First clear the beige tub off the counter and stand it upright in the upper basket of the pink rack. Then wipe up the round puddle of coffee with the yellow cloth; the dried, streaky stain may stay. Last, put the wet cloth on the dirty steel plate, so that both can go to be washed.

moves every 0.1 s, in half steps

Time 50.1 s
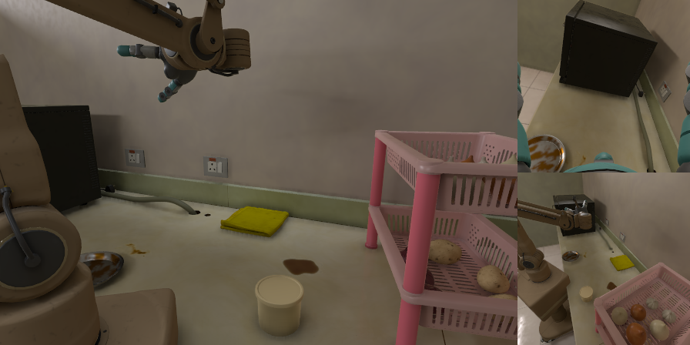C514 R436479437409507541542524588133t500420620i570540620m430540620e412456337

hold
R500506500
R500518500e500518500
R500536500e500536500
R500548500e500546500
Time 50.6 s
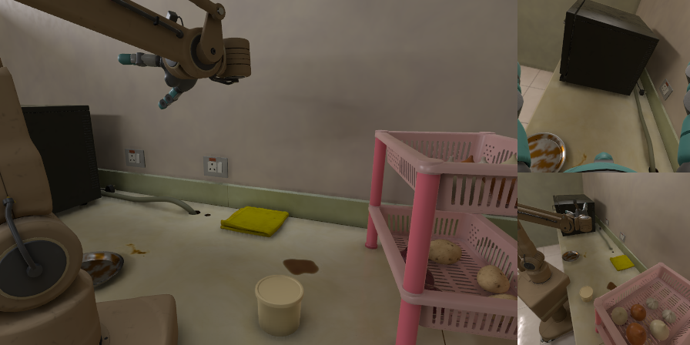C514 R436485437409507541542524588133t500420620i570540620m430540620e413459337

R500552500e502544501
R500548500e502544501
R500536500e499544497
R500518500e497534497
hold
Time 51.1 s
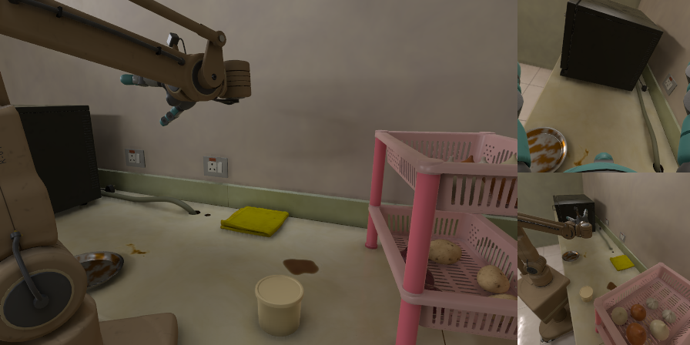C514 R436494437409507541542524588133t500420620i570540620m430540620e413471337

hold
hold
hold
R513514494497506497500
R525528489494512492500
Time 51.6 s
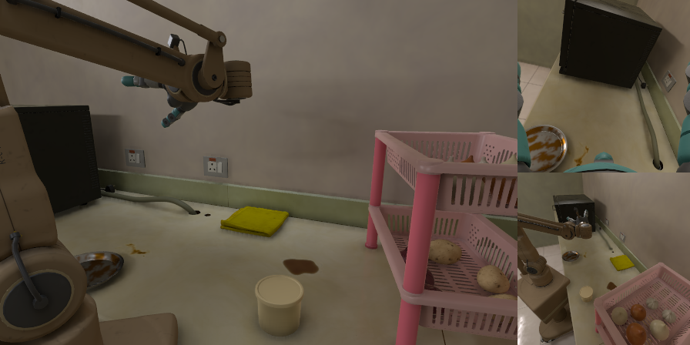C514 R438496437411509544545525586133t500420620i570540620m430540620e412471337

R540546482490518486500
R551560479487524483500
R559570475485528480500
R560572472485528480500
R561574470484528480500
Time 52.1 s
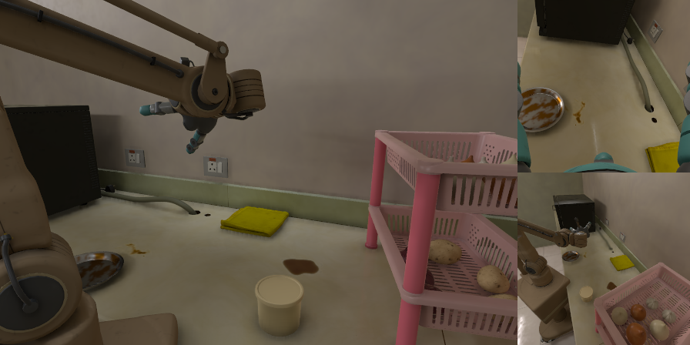C514 R452512430425527560566525571133t500420620i570540620m430540620e409471335

R561574470484530478500
R559574467484530478500
R560572465484528478500
R560574465484528480500
R560574465484530480500
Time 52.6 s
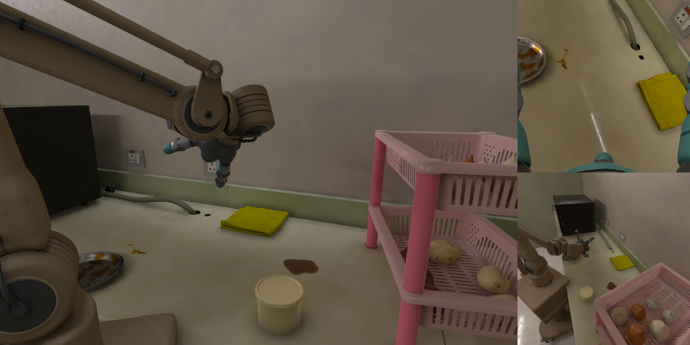C514 R468532422449548571586520548133t500420620i570540620m430540620e406471336

R560572465484530478500
R559570463482530477500
R559570463482530479500
R557570462484530480500
R557568462484530478500
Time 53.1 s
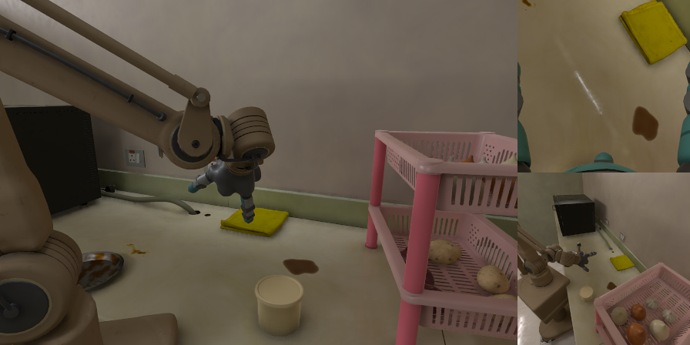C514 R483551412479565573597508521133t500420620i570540620m430540620e405471337

R558564460484530478500
R556562460484530478500
R554560457484528480500
R551556456484530480500
R549554455482530479500
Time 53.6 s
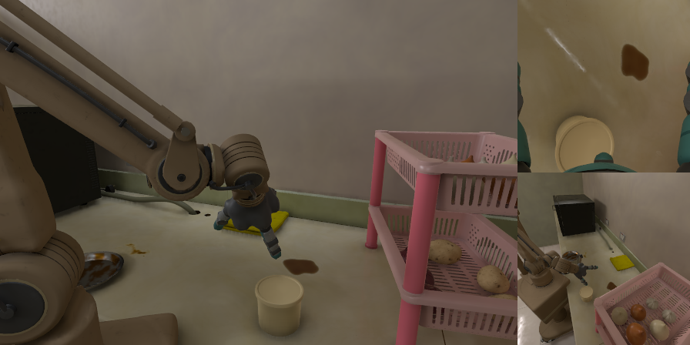C514 R497566401510575565599491496133t500420620i570540620m430540620e407471339

R545550454482530479500
R544546451484530480500
R539540452485528480500
R534534456487524481500
R523524468490518486500
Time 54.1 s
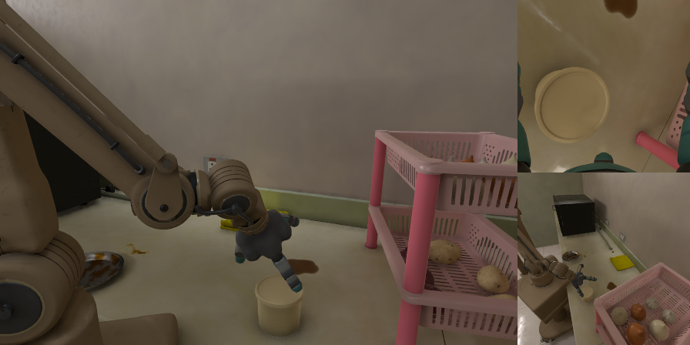C514 R507577389537579550593473475133t500420620i570540620m430540620e410471340

R516516478492514491500
R508508488
hold
hold
hold
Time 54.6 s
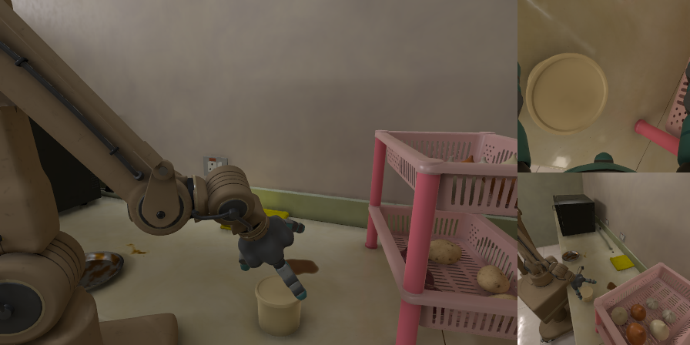C514 R509579387541579546591470472133t500420620i570540620m430540620e412471341

R506518506t500501500i499500500m501500500
R513534513498502499500
R518544516
R515544513500500500500
R509542509
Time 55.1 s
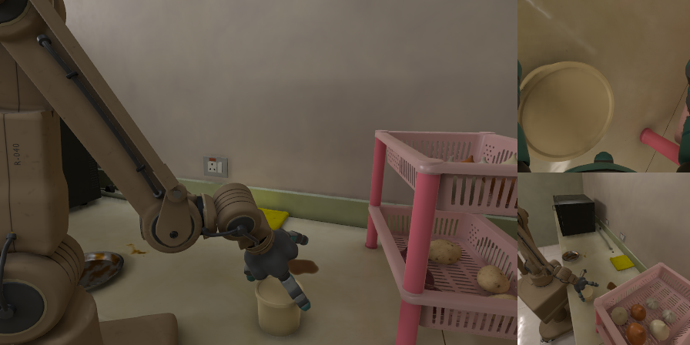C514 R512588390541579546591469471133t500421620i569540620m431540620e426471345

R508538507
R504532506
R503528503
R501518503
hold
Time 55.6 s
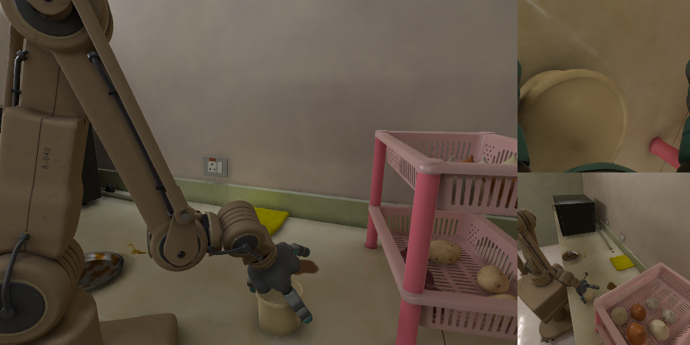C514 R513595391541579546591469471133t500421620i569540620m431540620e439473349

hold
Ri499499500m501499500
Ri496497500m505497500
Ri493496500m507496500
Ri491495499m509495499
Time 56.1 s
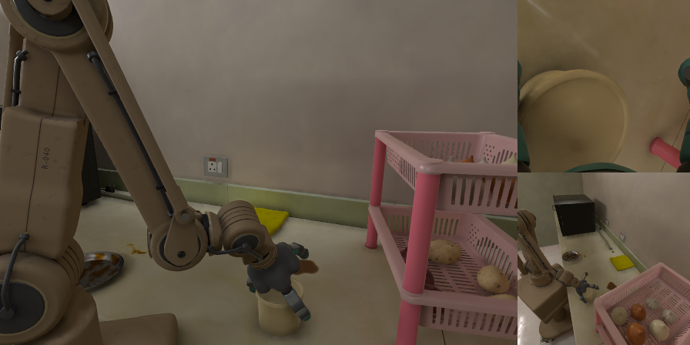C514 R513595391541579546591469471129t500421620i563536620m437536620e439473349

Ri491495499m509495499
Ri491495499m509495499
Rt500501500i497498500m503499500
Rt500505502i498499501m502499501
Rt500509503i494497502m506497502
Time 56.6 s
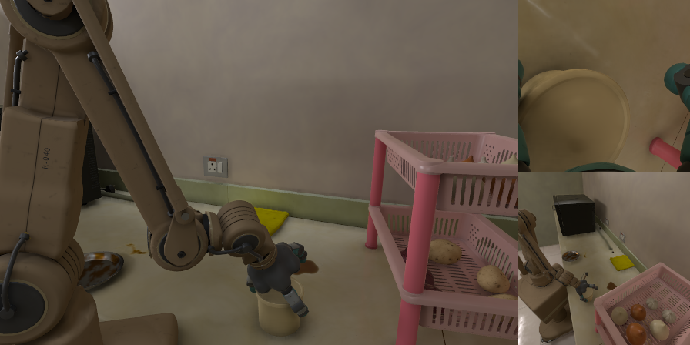C514 R513595391541579546591469471116t500423620i555532620m444532620e439473349

Rt500510503i491495501m510494501
Rt500507502m510494501
Rt500508501i492496500m512493500
hold
hold
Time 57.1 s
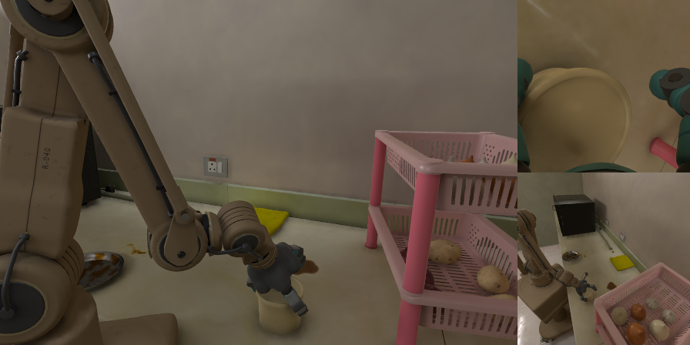C514 R513595391541579546591469471102t500428621i545526621m448530620e440473349

Rm510495500
R500498500
R500490500e500492500
R500478500e502478501
R500464500e504464501
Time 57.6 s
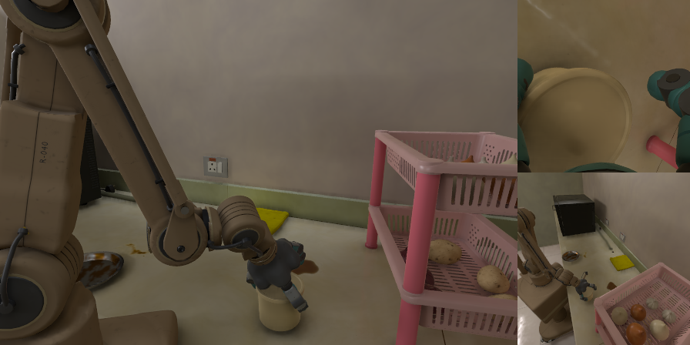C514 R513592391541579546591469471101t500429621i544525621m448530620e439471349

R500452500e492454497
R500444500e485450495
R500446500e489452496
R500454500e496456499
R500460500m510496500e502458501
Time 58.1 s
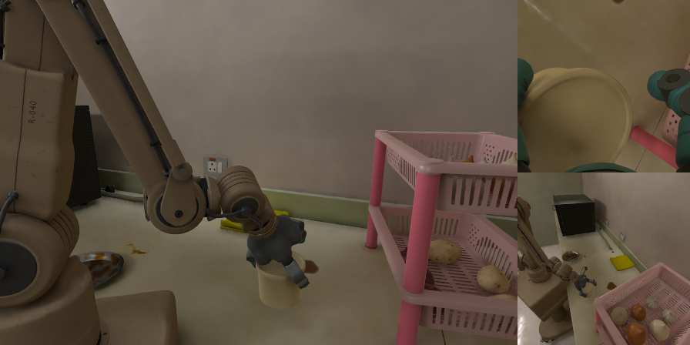C514 R513579391541579546591469471101t500429621i544525621m448530620e437459349

R500458500m510496500e502456501
R500452500m510496500e498454499
R500452500m510496500e494454498
R500454500m510496500e498456499
R500462500m510496500e508458503
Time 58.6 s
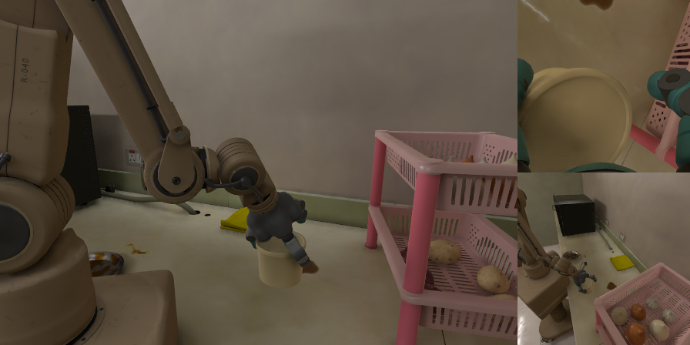C514 R513567391541579546591469471101t500428621i544525621m448530620e437448349

R501474498m510496500e521466507
Rm510496500e515482505
Rm510497500
Rt499505501m511497500
Rt499505501m511497500
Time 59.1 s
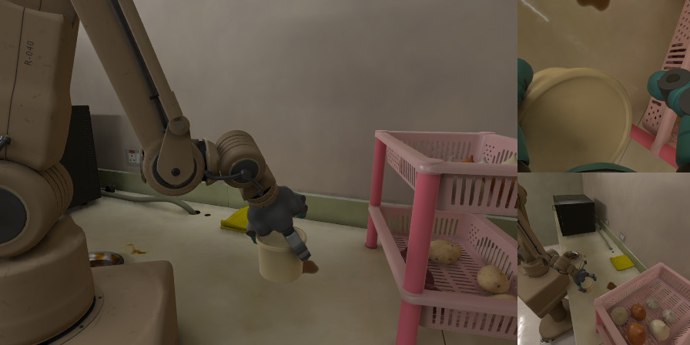C514 R513565391541579546591469471101t500428621i544525621m448530620e440443350

Rt499505501m511497500
R500498500t499506501m511497500
R507484504t499506501m511497500
R516464509500502500500t499505501m511497500
R528442516500506500500t499505501m511497500
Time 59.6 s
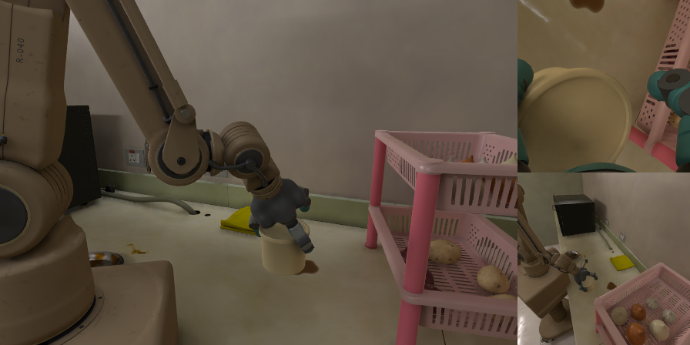C514 R515561392541579545591470470100t500429620i544525621m448530620e436442348

R540424520500508500500t499505501m511497500
R549410523500508500500t499505501m511497500
R552404526501508498500t499505502m511497501
R554400528501508498500t499505502m511497501
R554400528501508498500t499505502m511498501
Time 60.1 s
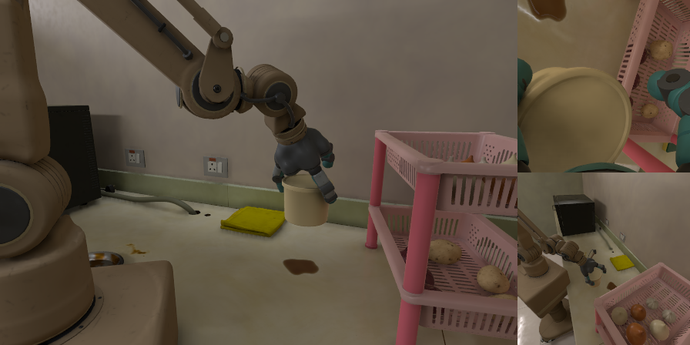C514 R528537398544579542588470464101t500428621i544525621m448530620e421440344

R554402527501508498500t499506502m511498500
R554402527501508498500t499506502m511498500
R558404528501510498500t499506502m511498500
R561408531501510498500t499506502m511498500
R569414534501510498500t499506501m511498500
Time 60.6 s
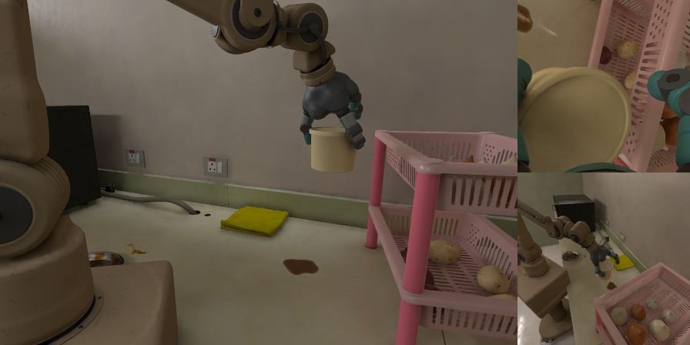C514 R543512406547579538585469457101t500427621i544525621m448530620e421440344

R576422538501508498500t499506501m511498500
R583432542503508499500t499506501m511498500
R589444544503510499500t499506502m511498500
R594456546501510498500t499506502m511498500
R598466547501510498500t499506502m511498500
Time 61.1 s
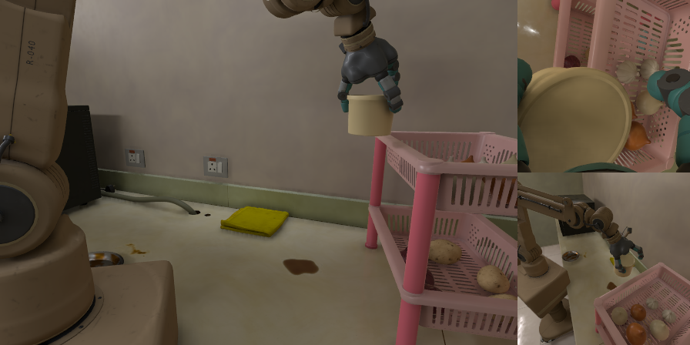C514 R565497417551579534581470450101t500428621i544525621m448530620e438443351

R599480550501508498500t499506502m511498500
R601490551501508498500t499506502m511498500
R603498551501508498500t499506502m511498500
R603500551501508498500t499506501m511499500
R603502551501508498500t499507501m511499500
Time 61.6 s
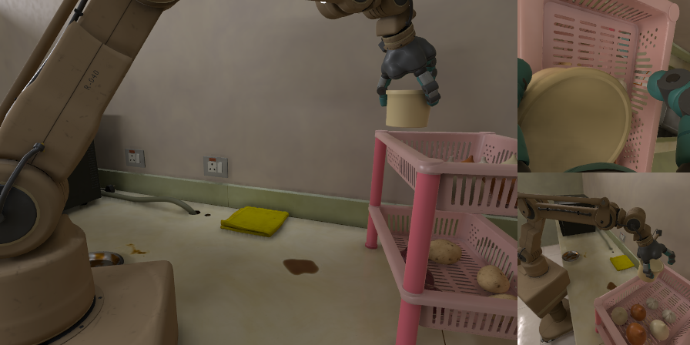C514 R592495430553579530577469445101t500428621i544525621m448530620e463455364

R603504551501508498500t499506501m511499500
R590518545501508498500t499506502m511499500
R574534537501506498500t499505502m511499500
R551550525t499506502m511499500
R533562515t499506502m511499500
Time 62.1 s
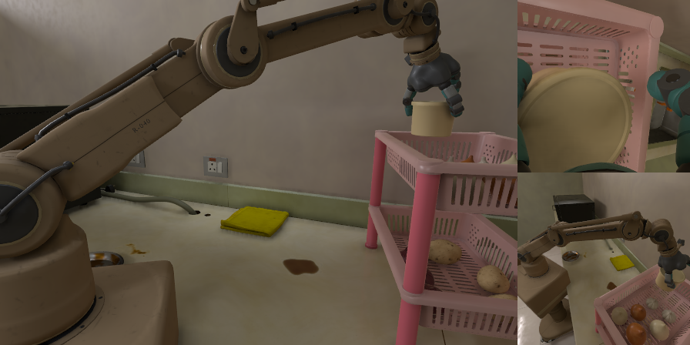C514 R611503440555579528574469441101t500428621i544525621m448530620e486482377

R522564509t499506501m511499500
R516562508t499506501m511499500
R511558506t499506501m511499500
R505552504t499506502m512499500
R502540501t499505502m512499500
